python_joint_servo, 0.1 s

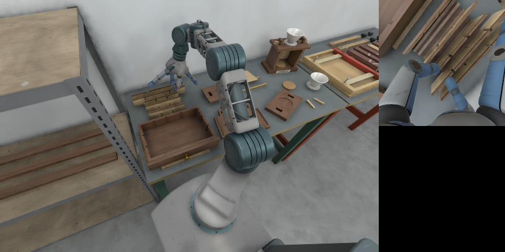R joints 65 -54 47 57 -40 70 38, 632 -146 961, 6 21 -98, 98 -20 2, 23, tips 0 -18 158, 124 0 138, 0 23 158, -124 0 138. Torso joints 585. Base. Head -30 54. Camera 4 126 1548, 51 -29 -81, -50 -86 0
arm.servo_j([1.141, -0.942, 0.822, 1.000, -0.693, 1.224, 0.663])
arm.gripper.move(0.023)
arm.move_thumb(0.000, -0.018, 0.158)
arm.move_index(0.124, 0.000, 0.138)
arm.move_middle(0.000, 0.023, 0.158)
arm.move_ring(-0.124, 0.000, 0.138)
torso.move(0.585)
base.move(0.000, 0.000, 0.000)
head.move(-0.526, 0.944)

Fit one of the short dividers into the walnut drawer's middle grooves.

arm.servo_j([1.126, -0.965, 0.858, 0.967, -0.654, 1.248, 0.606])
arm.gripper.move(0.012)
arm.move_thumb(0.000, -0.013, 0.156)
arm.move_middle(0.000, 0.017, 0.155)
